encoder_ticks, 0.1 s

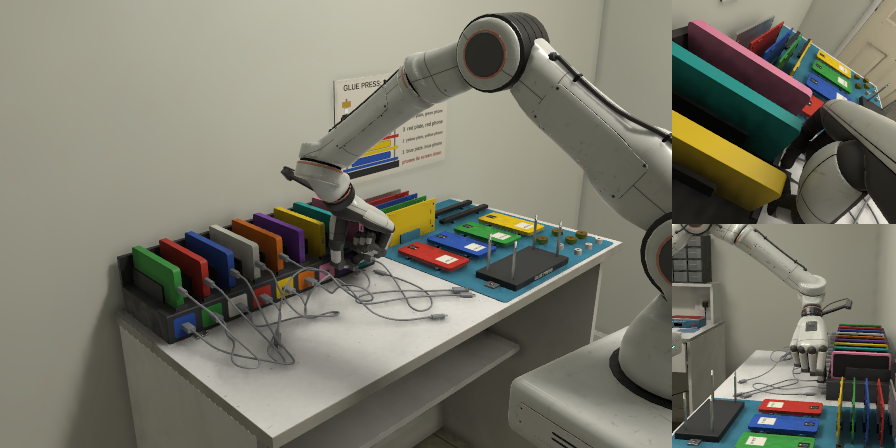R joints -14 47 80 -61 69 103, 745 45 26, 10 6 -99, 15 -99 -4, 1, tips 25 51 156, 25 82 157, 9 64 89, -14 61 79, -32 59 72. Torso joints 518. Base. Camera -288 748 572, 79 -51 -34, -55 -84 -2
1885,2578,2959,1355,2836,3219,1,25,51,156,25,82,157,9,64,89,-14,61,79,-32,59,72,518,0,0,2048

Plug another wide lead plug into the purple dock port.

1884,2581,2952,1356,2838,3215,0,29,80,138,32,55,140,9,64,89,-15,61,80,-31,59,72,518,0,0,2048
